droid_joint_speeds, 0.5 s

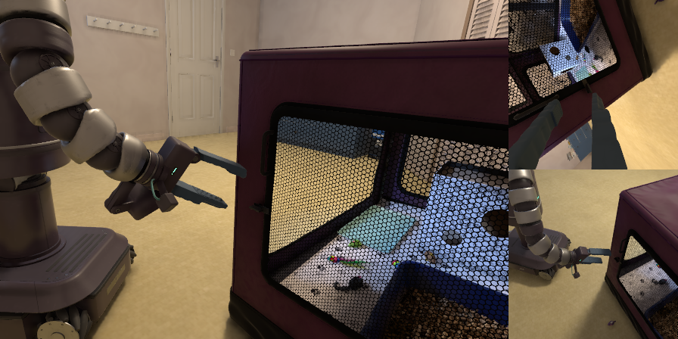R joints 40 32 6 14 74 21 133, 636 -228 498, 66 54 -52, -53 -17 -83, 70. Torso joints 12. Camera 687 -844 759, 3 96 -29, 100 -2 5

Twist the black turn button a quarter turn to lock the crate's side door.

done
